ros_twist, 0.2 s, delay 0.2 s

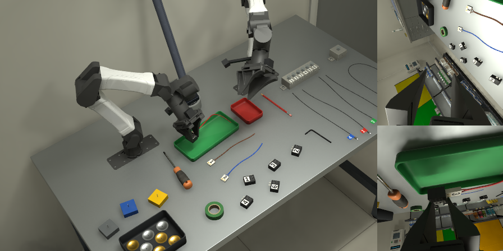R 200 -113 66, 61 15 -78, -20 98 3, 27. L 295 54 245, 58 -65 -50, 8 65 -76, 53. Camera 1304 -730 1441, -61 33 -72, 57 82 -10

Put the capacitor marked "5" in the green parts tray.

right_twist: {linear: {x: 0.000, y: 0.000, z: 0.000}, angular: {x: 0.00, y: 0.00, z: 0.00}}
right_gripper: {position: 0.017}
left_twist: {linear: {x: 0.000, y: 0.000, z: 0.000}, angular: {x: 0.00, y: 0.00, z: 0.00}}
left_gripper: {position: 0.053}
